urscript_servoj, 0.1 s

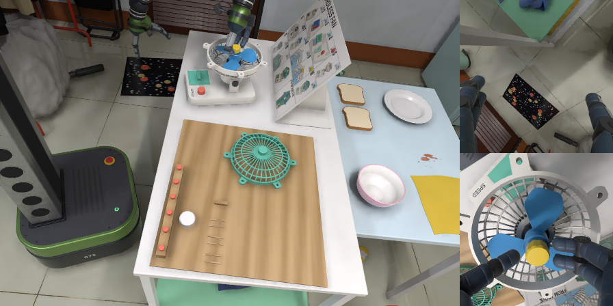R joints -18 44 34 -18 -110 -29, 626 -71 965, 4 4 -100, 69 72 6, 37, tips 0 -28 130, 12 26 131, -12 26 131. L joints 14 0 63 0 -80 1, 420 308 749, 37 11 -92, -89 -25 -39, 126, tips 0 75 145, 12 -74 147, -12 -74 147. Torso joints 806. Base. Camera 258 -885 1578, 28 55 -79, 94 -32 11
servoj([-0.3193, 0.7597, 0.6001, -0.3099, -1.9221, -0.5113]) # right
rq_move(180) # right
set_thumb([0.000, -0.028, 0.130]) # right
set_index([0.012, 0.026, 0.131]) # right
set_middle([-0.012, 0.026, 0.131]) # right
servoj([0.2473, 0.0057, 1.0915, 0.0056, -1.3969, 0.0241]) # left
rq_move(0) # left
set_thumb([0.000, 0.075, 0.145]) # left
set_index([0.012, -0.074, 0.147]) # left
set_middle([-0.012, -0.074, 0.147]) # left
set_torso([0.806])
set_base([0.000, 0.000, 0.0000])

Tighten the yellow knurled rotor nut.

servoj([-0.3649, 0.6412, 0.8117, -0.5701, -1.7861, -1.0452]) # right
set_thumb([0.000, -0.027, 0.129]) # right
servoj([0.2465, 0.0064, 1.0905, 0.0050, -1.3968, 0.0252]) # left
